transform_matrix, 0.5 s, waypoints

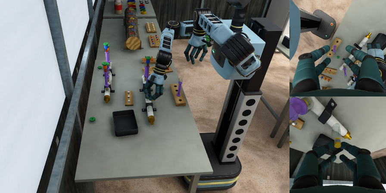R 506 158 145, 30 31 -90, -72 70 0, 13, tips 19 -15 131, 19 14 131, -19 12 130, -19 -11 130. L 280 98 337, 0 0 -100, 87 50 0, 37, tips 19 27 131, 19 -26 131, -19 -26 131, -19 26 131. Base. Camera 637 1142 904, -8 -79 -61, -100 8 2
right matrix: -0.629 -0.717 0.300 0.506 -0.647 0.697 0.309 0.158 -0.431 0.001 -0.902 0.145; gripper: 0.013; thumb: 0.019 -0.015 0.131; index: 0.019 0.014 0.131; middle: -0.019 0.012 0.130; ring: -0.019 -0.011 0.130
left matrix: -0.496 0.869 -0.002 0.280 0.869 0.496 0.001 0.098 0.002 -0.002 -1.000 0.337; gripper: 0.037; thumb: 0.019 0.027 0.131; index: 0.019 -0.026 0.131; middle: -0.019 -0.026 0.131; ring: -0.019 0.026 0.131
base: 0.000 0.000 0.000

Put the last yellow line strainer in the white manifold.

right matrix: -0.629 -0.714 0.308 0.513 -0.641 0.700 0.313 0.161 -0.439 0.000 -0.898 0.127; gripper: 0.000; thumb: 0.019 -0.011 0.130; index: 0.019 0.009 0.129; middle: -0.019 0.011 0.130; ring: -0.019 -0.010 0.130
left matrix: -0.501 0.865 0.005 0.280 0.865 0.501 -0.003 0.097 -0.005 0.003 -1.000 0.337; index: 0.019 -0.027 0.131
